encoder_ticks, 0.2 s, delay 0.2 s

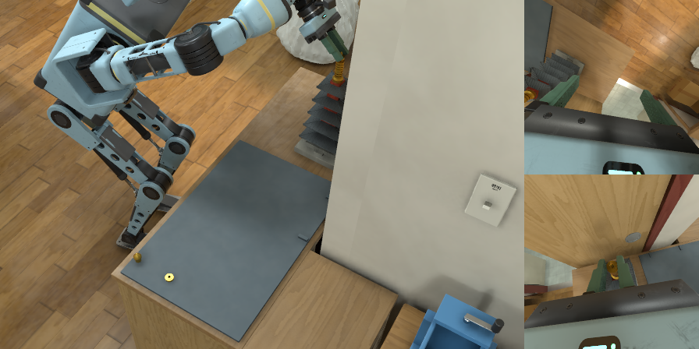R joints 150 8 -96 68 -110 88 76, 693 -64 1113, 70 -22 -68, -30 -95 0, 19. L joints 151 22 -84 64 108 -115 48, 566 162 1130, 0 0 -100, 0 100 0, 110. Torso joints 315. Base. Camera 854 -1401 2143, -17 64 -75, 96 29 2
3758,2139,961,2824,796,3044,2910,19,3766,2294,1087,2778,3277,741,2592,110,315,0,0,2048

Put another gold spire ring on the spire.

3752,2142,959,2833,792,3042,2918,10,3766,2293,1087,2777,3277,741,2591,110,315,0,0,2048
